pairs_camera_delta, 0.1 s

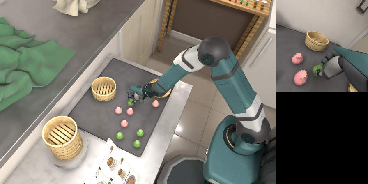R -36 46 1173, -29 66 70, -58 -70 42, 3, tips 15 33 124, 16 59 125, 6 44 71. Base. Camera 1016, 7 -58 -81

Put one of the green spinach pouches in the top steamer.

position x=+0 y=-9 z=-14 rotation rx=+0.0 ry=-0.2 rz=-0.2 grip=-3 thumb thumb_x=+1 thumb_y=+10 thumb_z=-3 index index_x=+1 index_y=-10 index_z=-3 middle middle_x=+0 middle_y=+0 middle_z=-2 | base forward=+0 left=+0 turn_left=+0.0
